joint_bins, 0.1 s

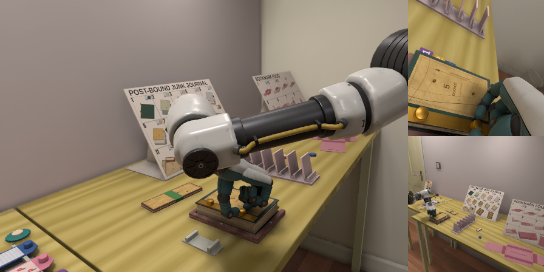R joints 47 3 33 -17 -111 149, 480 -340 813, 1 -1 -100, -89 -45 0, 6, tips 16 32 106, 19 61 108, 7 45 62, -10 42 56, -22 41 51. Torso joints 393. Base. Camera 587 124 1092, -9 -96 -25, -99 10 -5

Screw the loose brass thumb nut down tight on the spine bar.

123 127 138 122 127 118 40 128 127 129 127 127 129 128 128 131 129 126 130 128 127 130 128 128 128 128
